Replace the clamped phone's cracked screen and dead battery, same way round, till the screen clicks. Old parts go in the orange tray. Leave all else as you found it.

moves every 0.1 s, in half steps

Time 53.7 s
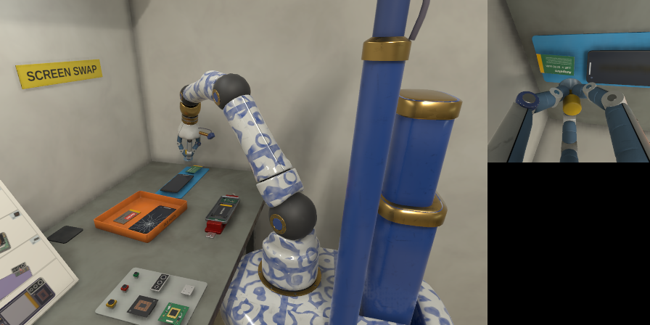C522 R443601526486596523423504436006t500492646i511507646m490507646e490529438

R523498558495500493500
R516498537
R506500515t500509495
hold
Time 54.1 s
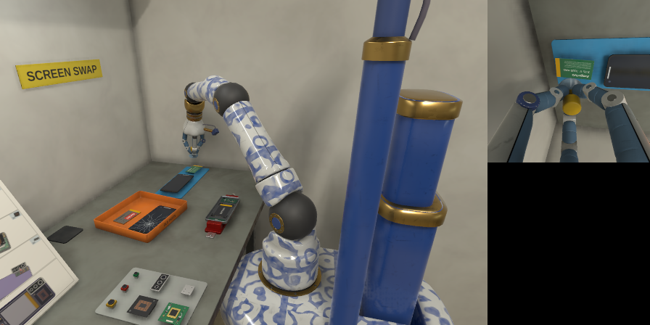C522 R446601532488597521424505436006t500492647i511507646m490507646e490536446

R500500500
hold
R500500500
R499508503496500500500
R500520509491502500500
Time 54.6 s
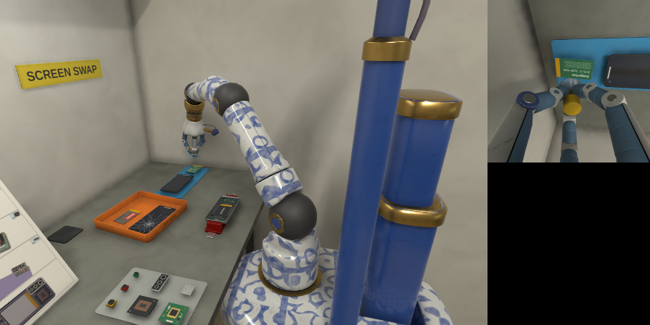C522 R446601532488597522424504436006t500492647i511508646m490507646e490536447

R499540518484502498500
R499554522479500496500
R502556519481500497500
R502550510488500499500
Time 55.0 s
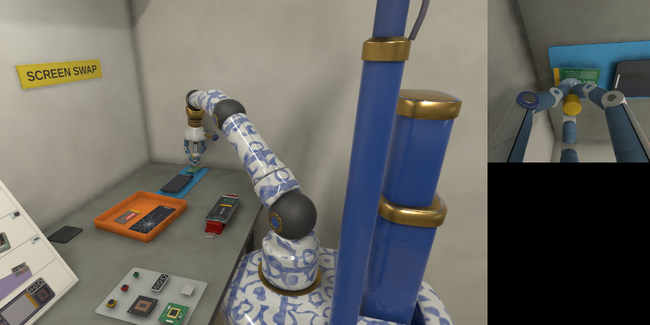C522 R446611536490599509423498436006t500492647i511507646m490507646e488550458

R501534502
R499520503
R500508500
Rt500511494i484493491m518491488
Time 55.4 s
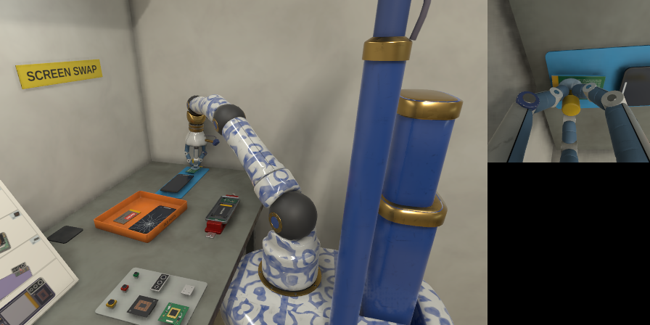C522 R446616537490599506423496436006t500492647i511507646m490507647e487552459

Rt500512493i483492490m520490487
Rt500513492i481491489m522489485
R500504500
R500494500m521490486
R501480497503500501500
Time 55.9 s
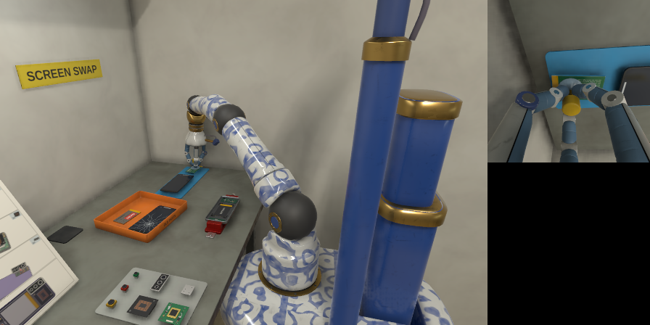C522 R446616537490599506423496436006t500492646i510507646m490507646e487552459

R507456482511502504500t500511494i484493491m519491488
R514440463518502505500t500509496i486494494m516493491
R521438447526500508500t500509495i485494492m517492489
R525450439529500511500t500511494i483492491m519491488
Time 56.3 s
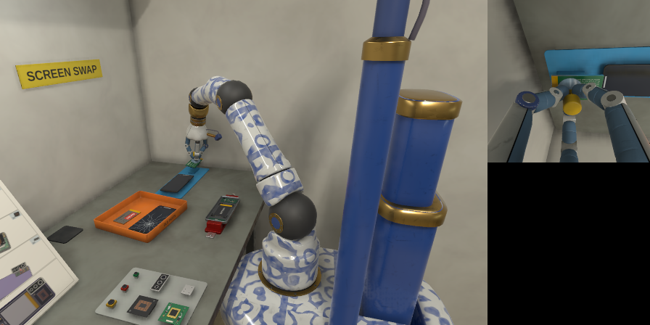C522 R449604529484597521423501436006t500492646i511507647m490507646e492534446

R533462420526500508500t500513493i481491489m520490487
R538474407518498505500i480491488m521490486
R540488402
R541496404499498498500
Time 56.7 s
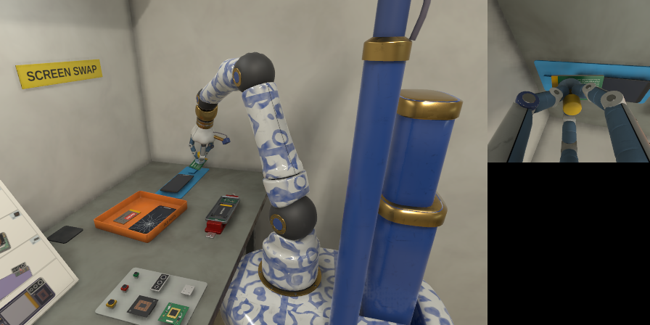C522 R457599510480593532423506436006t500492646i511507647m490507646e504517423

R539500404494496496500
R541500404491496495500
R541502404
R541502404494498496500
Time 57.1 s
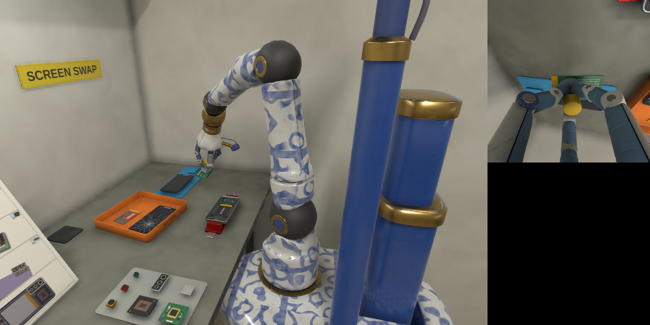C522 R465599489481594529425505434006t500492646i511507647m490507646e516511409

R541500404491498495500
R541500404489498496500
R539500404486496493500
R539500409480496489500
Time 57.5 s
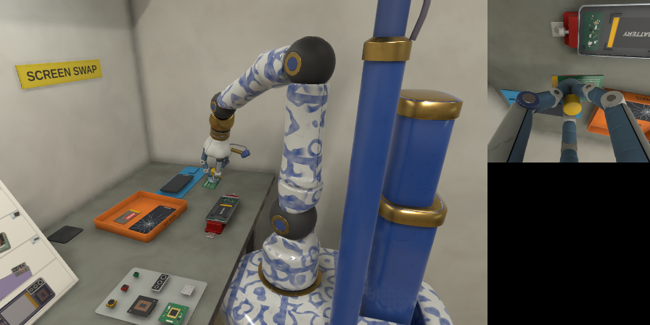C522 R474599468483596522427503432006t500492646i511507647m490507646e529509396

R536508417471498484500
R531520425469498483500
R525538437471498484500
R521550447479498487500
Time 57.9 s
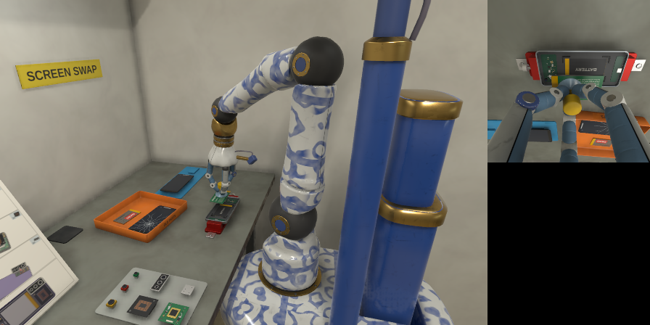C522 R480604454492600505427498431006t500492646i511507647m490507646e532510393

R512546468488498492500
R505532487
R501516497t500511494i483492490m518491488
R500504500t500508496i486494492m516493491
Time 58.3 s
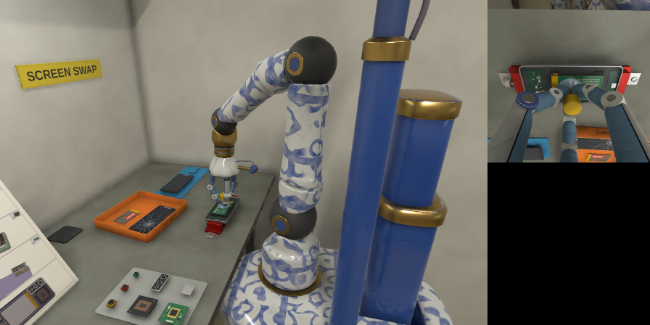C522 R481612450495600500428497431006t500492646i511507647m490507646e530509395

hold
hold
R500504504496500502500
R497508508495498502500
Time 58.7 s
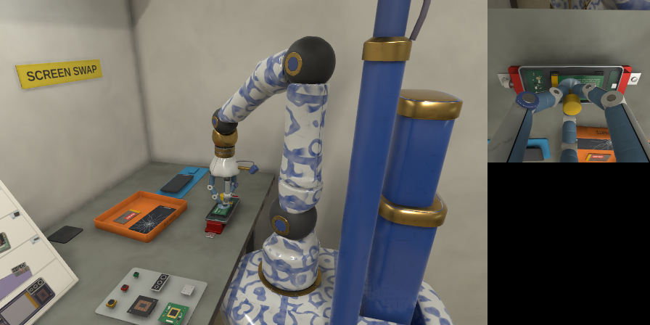C522 R481612450495600499428496431006t500491647i511507647m490507646e529509396

R498510505
R500506500498500501500
R503502497
R503504497t500510495i484493491m518492489
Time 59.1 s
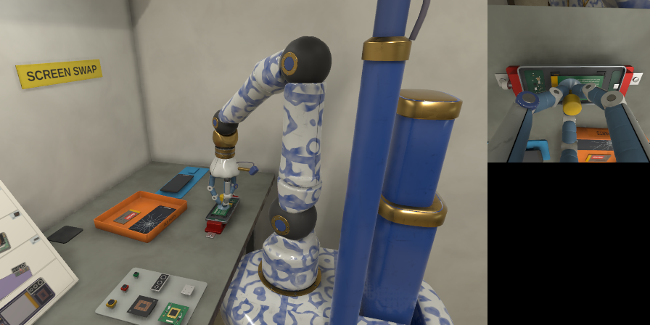C522 R481613451494600497428494430006t500491647i511507646m490507646e528509397

R504504494t500512493i482492489m520490487
R504504494t500513493i480491488m521489486
R504502494t500511494i483492490m519491488
Rt500509495i485493492m517492490
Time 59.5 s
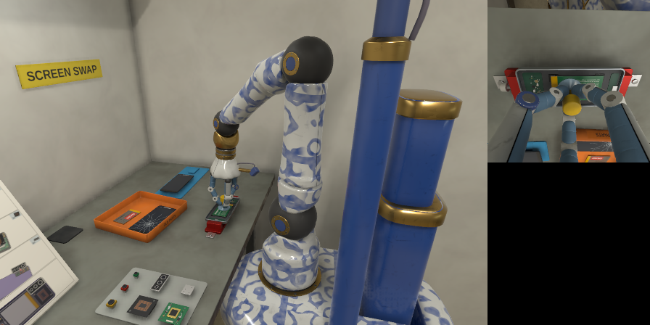C522 R482614450494600497428494430006t500492646i510507646m490507646e529509397

R503502497t500511494i484493490m519492488
R502504499t500512493i482492489m521490487
R500506500t500513493i481491488m522490486
R500506500m521490486
R500506500
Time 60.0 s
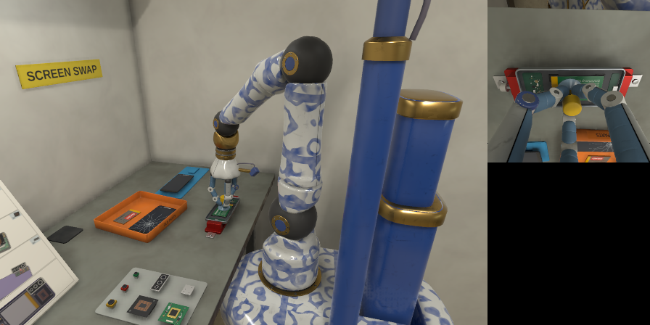C522 R481614450494600497429494430006t500492646i510507646m490507646e528509397

hold
R500506500
hold
R500506500501500497500
R500506496515500494500
R499504492528500490500
